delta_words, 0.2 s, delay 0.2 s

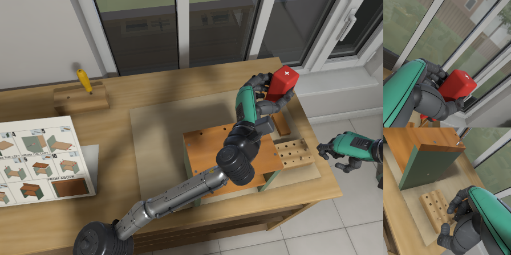R 400 691 287, 0 100 -1, -74 0 67, 10, tips 17 29 106, 18 65 108, 7 43 74, -10 41 66, -21 39 59. L 200 468 372, 84 19 51, 50 11 -86, 35, tips 27 -22 124, 22 -73 126, 4 -70 125, -13 -67 122, -27 -64 109. Base. Camera 880, 1 87 50, 100 -1 0

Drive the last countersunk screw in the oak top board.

R right 1 down 1 away 2 tipaway 0 open 1t500500500i500500500m500500500r500500499l500500500 L right 4 down 13 away 1 tipnear 2 close 15t493463486i498524493m500513496r501506498l501501500 B500500500
